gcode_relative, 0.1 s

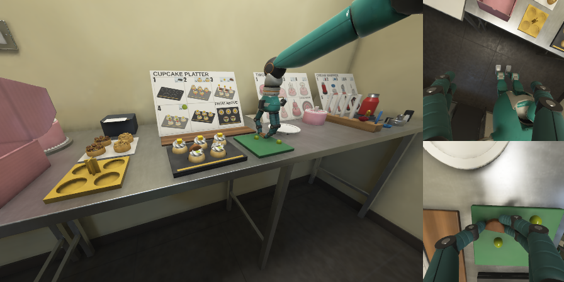R 464 -573 30, 1 0 -100, -97 23 -1, 27, tips 0 -22 145, 12 17 144, -12 26 146. L 383 215 412, -1 -1 -100, 0 -100 1, 126, tips 0 75 145, 12 -74 147, -12 -74 147. Base. Head -39 24. Camera 179 -59 235, 71 -58 -41, -63 -77 0

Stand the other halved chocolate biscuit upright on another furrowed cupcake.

T1 G91 G1 X0.1 Y5.1 Z11.9 A-1.2 B-2.3 C3.1 S11.6
